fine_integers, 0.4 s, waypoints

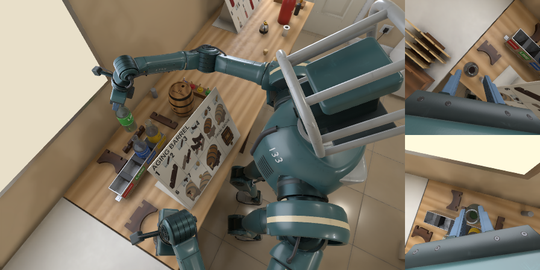R 672 -165 1074, 47 6 -88, 11 -99 0, 27. L 417 266 1033, 38 6 -92, 13 -99 -1, 50. Base. Camera 265 305 1766, 8 -47 -88, -99 -12 -3
67187,-16543,107426,-30146,-1683,-7522,2680,41695,26561,103350,-30425,-1935,-5997,5044,0,0,0

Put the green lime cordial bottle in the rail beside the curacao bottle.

67264,-4286,107634,-29424,-4446,-7387,35,41644,26569,103367,-30433,-1933,-6008,5044,10,-19,-4
